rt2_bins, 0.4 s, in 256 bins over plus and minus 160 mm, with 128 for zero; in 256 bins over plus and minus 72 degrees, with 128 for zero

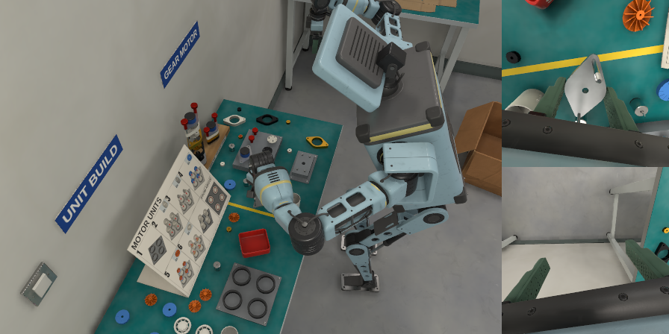R 337 -511 241, 0 0 -100, 0 100 0, 110. L 488 189 62, 1 0 -100, 83 -56 1, 56. Base. Camera 364 1060 1395, 11 -60 -79, -99 -13 -4

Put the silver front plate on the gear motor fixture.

0 128 128 128 128 128 128 0 94 78 163 128 128 140 137 128 128 128
